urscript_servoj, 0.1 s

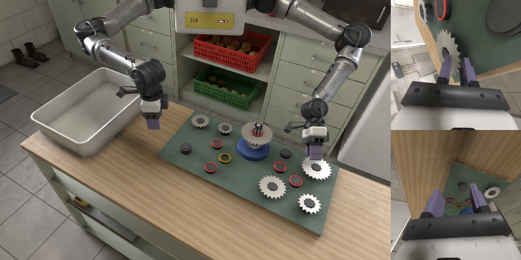R joints 84 29 -84 83 84 -93 -41, 602 -151 191, 0 0 -100, -100 -6 0, 55. L joints 63 64 -93 97 11 -34 -8, 599 405 45, 81 0 -59, -59 0 -81, 22. Torso joints 330. Base. Camera 1236 33 813, -69 -6 -72, -8 100 0
servoj([1.4686, 0.5119, -1.4639, 1.4401, 1.4727, -1.6160, -0.7096]) # right
rq_move(106) # right
servoj([1.0931, 1.1161, -1.6206, 1.6984, 0.1973, -0.5913, -0.1407]) # left
rq_move(195) # left
set_torso([0.330])
set_base([0.000, 0.000, 0.0000])

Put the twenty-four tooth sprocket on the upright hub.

rq_move(255) # left
